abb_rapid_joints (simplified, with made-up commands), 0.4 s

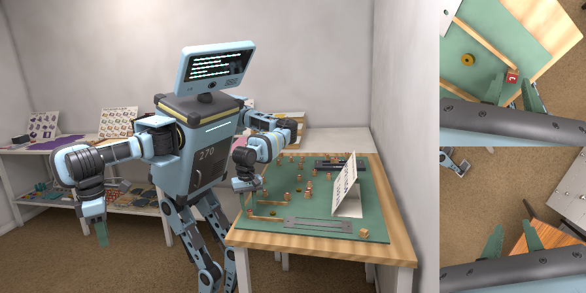R joints 107 103 -71 92 -88 104 -70, 293 -664 213, 0 1 -100, 86 -51 0, 36. L joints 103 -6 -93 91 -99 88 -125, 365 -120 57, 0 -1 -100, -68 -73 1, 33. Torso joints 446. Base. Camera 1008 -971 633, -64 72 -29, 76 63 -11
T_ROB_R: MoveAbsJ [107.3,103.1,-71.4,92.4,-87.9,103.9,-69.9], v10, fine, tool0;
T_ROB_R: g_MoveTo 35.8;
T_ROB_L: MoveAbsJ [103.0,-5.6,-92.8,91.3,-98.7,87.9,-125.5], v10, fine, tool0;
T_ROB_L: g_MoveTo 33.3;
Set_torso [445.8];
Set_base [0.0,0.0,0.0];

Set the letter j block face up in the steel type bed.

T_ROB_L: MoveAbsJ [101.3,-5.5,-94.7,90.6,-100.6,86.1,-125.7], v60, fine, tool0;
